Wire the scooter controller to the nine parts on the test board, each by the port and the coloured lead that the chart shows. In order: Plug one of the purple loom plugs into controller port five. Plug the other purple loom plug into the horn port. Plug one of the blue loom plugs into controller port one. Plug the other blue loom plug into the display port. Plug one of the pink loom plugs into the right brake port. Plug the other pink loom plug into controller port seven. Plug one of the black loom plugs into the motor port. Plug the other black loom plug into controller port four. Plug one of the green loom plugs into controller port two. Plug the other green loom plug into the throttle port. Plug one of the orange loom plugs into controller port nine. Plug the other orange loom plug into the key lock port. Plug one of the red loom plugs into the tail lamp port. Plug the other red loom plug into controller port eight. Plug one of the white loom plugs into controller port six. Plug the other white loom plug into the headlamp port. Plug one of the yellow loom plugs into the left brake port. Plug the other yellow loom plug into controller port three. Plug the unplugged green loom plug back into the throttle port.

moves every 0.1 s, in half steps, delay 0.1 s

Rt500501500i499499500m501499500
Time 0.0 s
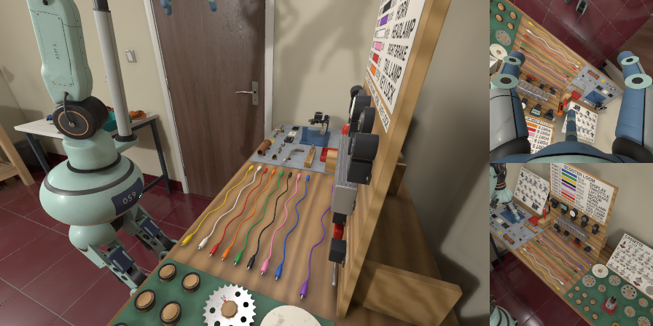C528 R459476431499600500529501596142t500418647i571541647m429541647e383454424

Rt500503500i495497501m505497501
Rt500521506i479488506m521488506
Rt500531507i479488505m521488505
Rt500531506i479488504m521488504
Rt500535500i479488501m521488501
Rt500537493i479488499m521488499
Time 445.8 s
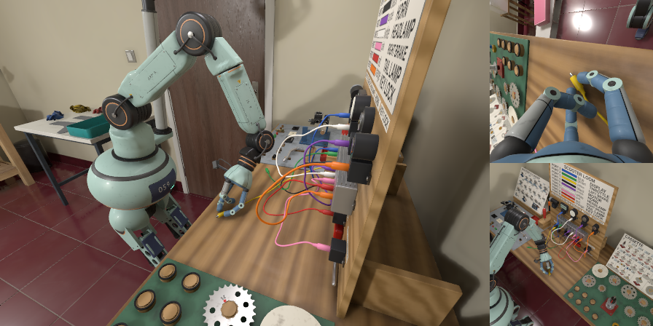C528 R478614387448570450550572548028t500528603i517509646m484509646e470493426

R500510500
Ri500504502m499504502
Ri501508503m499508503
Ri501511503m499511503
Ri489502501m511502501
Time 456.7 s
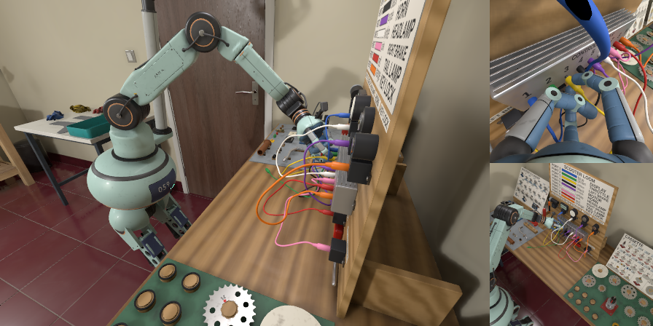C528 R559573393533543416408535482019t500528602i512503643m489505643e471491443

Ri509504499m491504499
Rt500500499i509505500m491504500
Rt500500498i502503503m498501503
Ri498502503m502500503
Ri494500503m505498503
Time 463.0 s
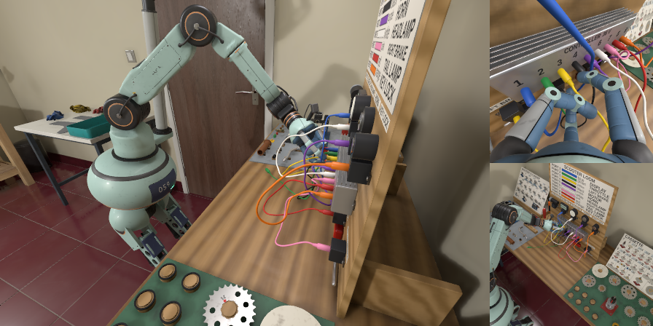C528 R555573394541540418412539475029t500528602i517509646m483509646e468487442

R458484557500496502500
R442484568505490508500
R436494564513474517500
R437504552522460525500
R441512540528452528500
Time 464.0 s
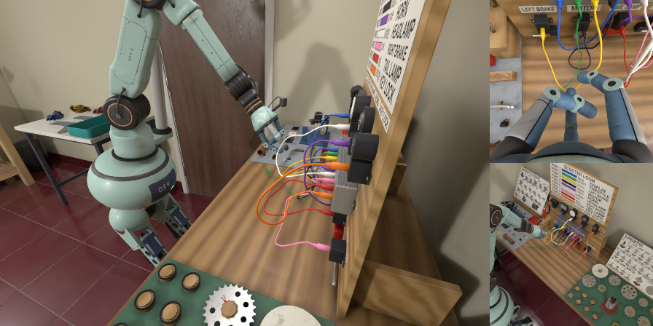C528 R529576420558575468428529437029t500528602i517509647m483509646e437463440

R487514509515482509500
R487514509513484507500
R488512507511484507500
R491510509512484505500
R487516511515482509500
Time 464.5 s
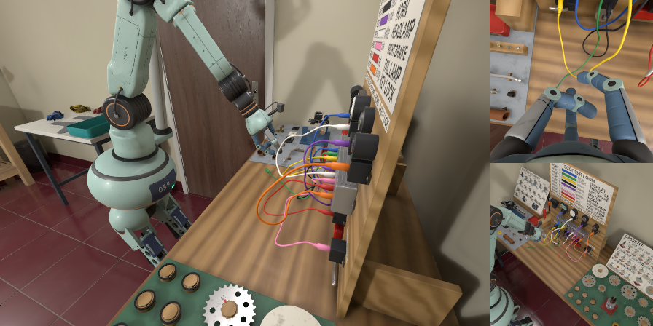C528 R525580423556582488438532429029t500528602i517509647m483509646e434462437

R485526517519474513500
R488534523525466514500
R490536529533458512500
R494536534539450511500
R495538538543448509500
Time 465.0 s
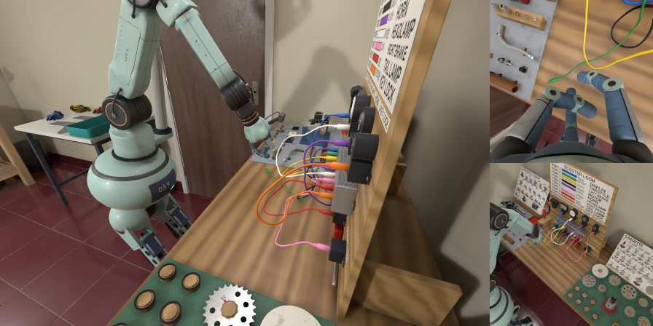C528 R522588430546587520455542421029t500528603i517509647m483509646e440466432

R491540539545448509500
R488550537541454509500
R492562533537462510500
R498564526527474508500
R503556516512488505500
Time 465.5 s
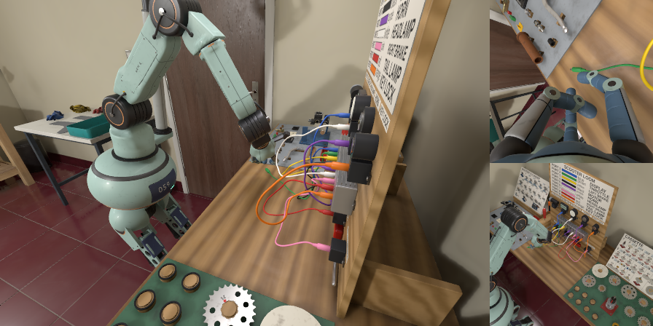C528 R519600442519573565484568428029t500528602i517509647m483509646e460484420

R505538508
hold
R500502500
hold
hold
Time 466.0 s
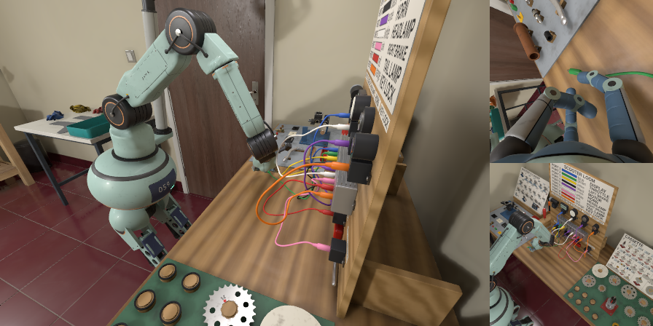C528 R519609444514570570486571431029t500528602i517509647m483509646e466492418

R503504510500498500500
R508508524500494500500
R510514529500490500500
R512520527500490500500
R507522518500494500500
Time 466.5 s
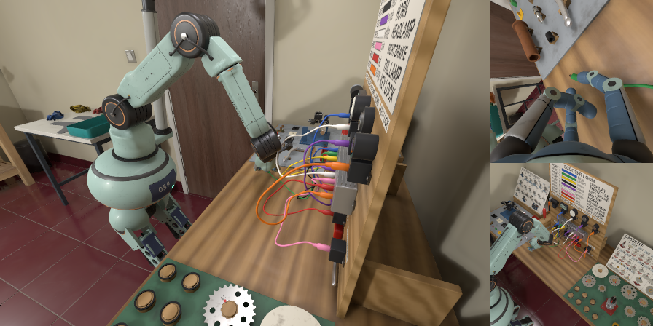C528 R521611449510570571490571431029t500528603i517509647m483509646e468494419

R503522508
R500520502
R500518500
R500512498
Ri500502501m501501501
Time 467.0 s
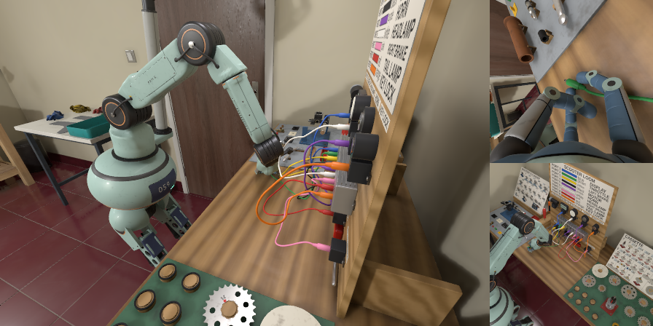C528 R521616450509570571491571431027t500528603i516507646m483508646e472499420

Ri501505502m501504502
R500504502i501509503m502507503
Ri499509503m504507502
Ri482494492m518494491
R500506502500500500500i480493489m519493489
R500506502i483495490m515494491
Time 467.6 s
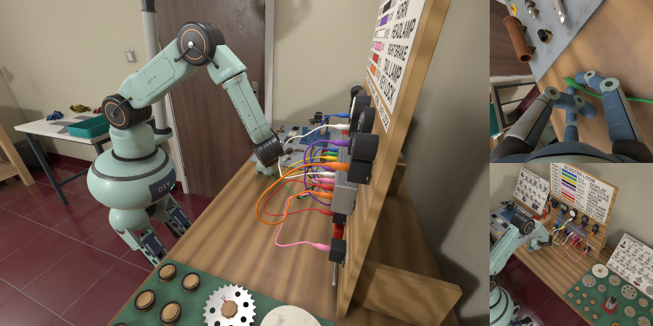C528 R521617450509570571491571431021t500528602i513506646m489506645e472499420

Ri486500493m514498494
Ri487501494m514500494
hold
hold
hold
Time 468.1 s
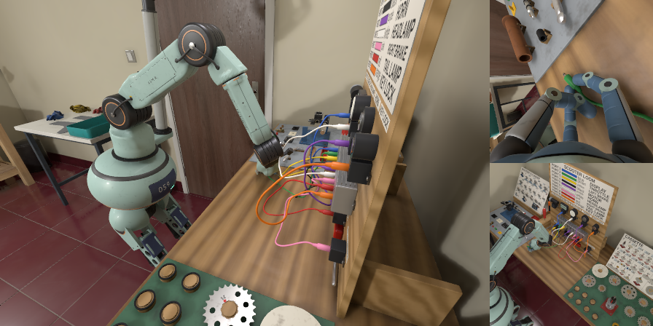C528 R521617450509570571491572431019t500528603i511505644m488504645e472499420

hold
Rt500500498i487494494m513496495
Ri482492488m519493488
Rt500500499
Rt500500501i483495489m518496489
Ri483498491m518499491
hold
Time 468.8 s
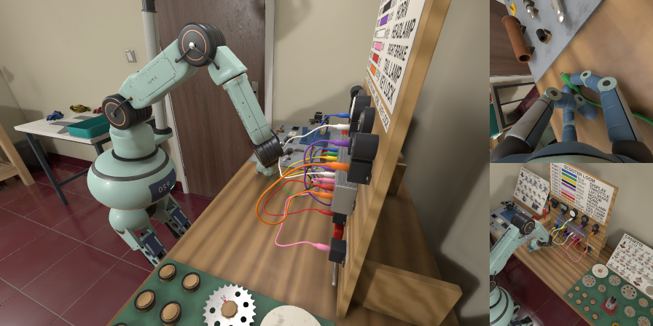C528 R521617450509570571491571431018t500528601i511500642m488499643e472499420

hold
hold
hold
hold
R500484496500506500500
R497466492502514500500
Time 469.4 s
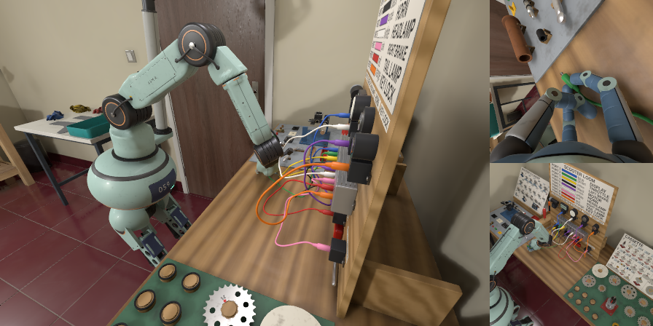C528 R521617450509570571491572431018t500528602i511500643m488499644e472499420

R496440498504524502500
R498420506506534506500
R511408509513544509500
R524404504521552513500
R534408492525554516500
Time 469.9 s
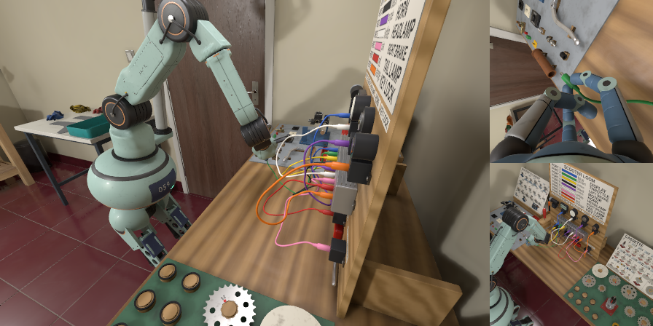C528 R523597451528566570467575443018t500528602i511500643m488499644e461485422

R539416481527552516500
R538424475527550516500
R536424471527548518500
R534426472527550518500
R534428472525552518500
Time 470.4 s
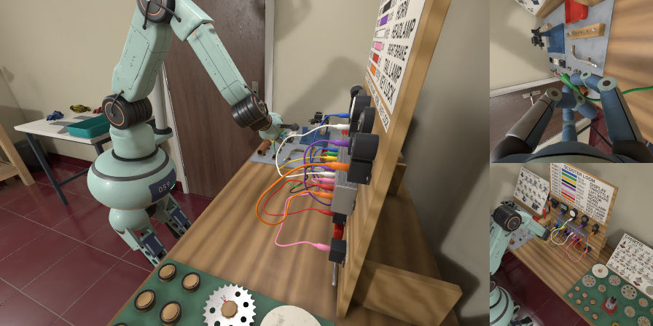C528 R534574445552555565437576487018t500528602i511500643m488499644e450474424

R536432469525554518500
R534440470523552516500
R521462481515534511500
hold
R502500500
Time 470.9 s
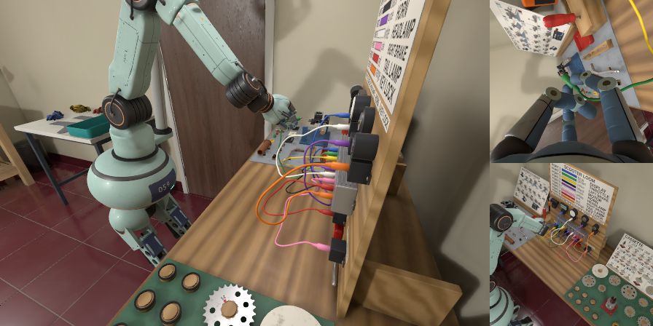C528 R541559437569552551430566528018t500528602i511500643m488499644e440466428

hold
hold
hold
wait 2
R521476487511526509500
R542452475519552517500
